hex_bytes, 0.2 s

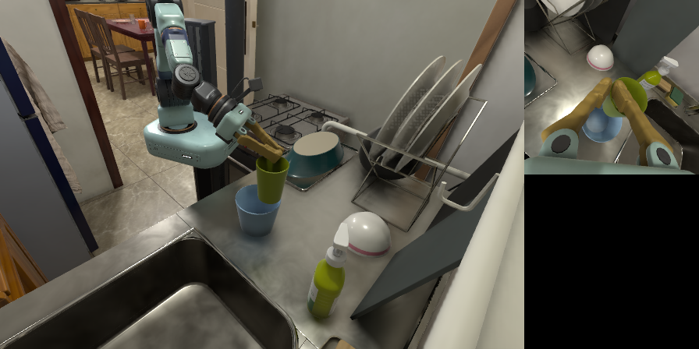R 42 293 476, 81 52 -26, -25 -9 -96, 2. Camera 493, 3 59 81, 100 -5 0

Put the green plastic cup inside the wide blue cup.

7417D77868208107FCFFF
